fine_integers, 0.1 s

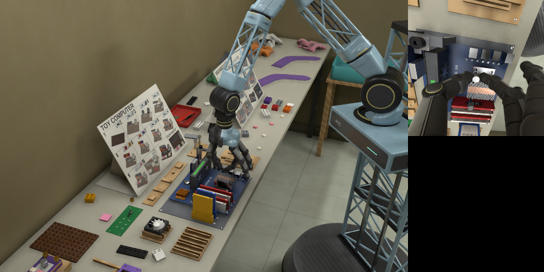R 583 -149 64, -3 1 -100, -83 56 3, 10, tips 0 -18 175, 30 95 176, 0 16 178, -30 95 176. Camera 1098 1171 1015, -27 -82 -50, -95 30 1
58307,-14941,6447,14617,-27618,-383,1036,0,-1811,17533,3034,9512,17580,0,1556,17779,-3034,9504,17585

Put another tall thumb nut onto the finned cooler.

58327,-14961,6446,10513,-29464,-417,0,0,-1128,17272,3034,9489,17589,0,393,17380,-3034,9482,17594
